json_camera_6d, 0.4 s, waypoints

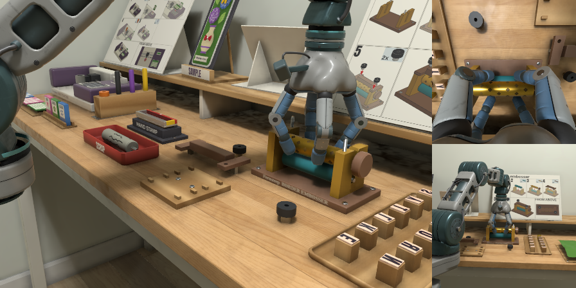R 166 3 653, -1 95 32, 9 -31 94, 61, tips 0 -40 158, 40 0 157, 0 40 158, -40 0 158. Base. Camera 280, 1 -95 -32
{"arm": {"position": [0.166, 0.003, 0.653], "rotation": [-0.996, -0.040, 0.082, 0.091, -0.315, 0.945], "gripper": 0.061, "thumb": [0.000, -0.040, 0.158], "index": [0.040, 0.000, 0.157], "middle": [0.000, 0.040, 0.158], "ring": [-0.040, 0.000, 0.158]}, "base": [0.000, 0.000, 0.000]}

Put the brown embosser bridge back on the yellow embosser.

{"arm": {"position": [0.164, -0.051, 0.637], "rotation": [-0.996, -0.039, 0.083, 0.091, -0.315, 0.945], "gripper": 0.061, "thumb": [0.000, -0.040, 0.158], "index": [0.040, 0.000, 0.157], "middle": [0.000, 0.040, 0.158], "ring": [-0.040, 0.000, 0.158]}, "base": [0.000, 0.000, 0.000]}
